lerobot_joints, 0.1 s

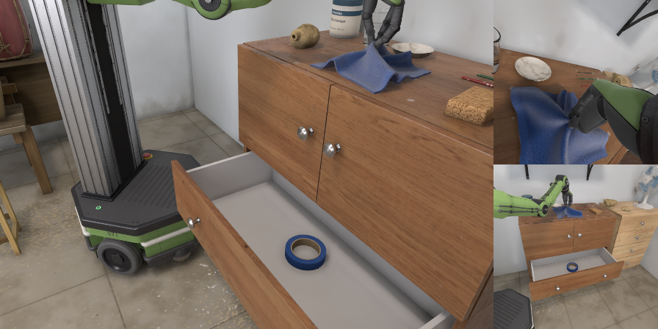R joints 65 1 55 -82 -1, 758 -161 563, 1 -1 -100, 100 0 1, 0, tips 15 36 125, 21 50 126, 4 50 125, -12 47 122. Torso joints 522. Camera 683 -1045 759, -21 82 -53, 97 25 0
{"j1.pos": 65.1, "j2.pos": 0.5, "j3.pos": 54.7, "j4.pos": -82.1, "j5.pos": -0.8, "grip.pos": 0, "thumb_x.pos": 14.9, "thumb_y.pos": 36.2, "thumb_z.pos": 124.9, "index_x.pos": 21.4, "index_y.pos": 50.1, "index_z.pos": 125.6, "middle_x.pos": 4.3, "middle_y.pos": 50.0, "middle_z.pos": 125.2, "ring_x.pos": -12.4, "ring_y.pos": 46.8, "ring_z.pos": 122.1, "t1.pos": 522.1}

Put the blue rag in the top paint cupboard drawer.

{"j1.pos": 65.1, "j2.pos": 1.9, "j3.pos": 62.0, "j4.pos": -89.0, "j5.pos": -2.0, "grip.pos": 0, "thumb_x.pos": 20.8, "thumb_y.pos": 76.8, "thumb_z.pos": 103.2, "index_x.pos": 18.1, "index_y.pos": 25.1, "index_z.pos": 112.6, "middle_x.pos": 5.0, "middle_y.pos": 39.2, "middle_z.pos": 119.1, "ring_x.pos": -12.4, "ring_y.pos": 46.6, "ring_z.pos": 122.0, "t1.pos": 522.1}
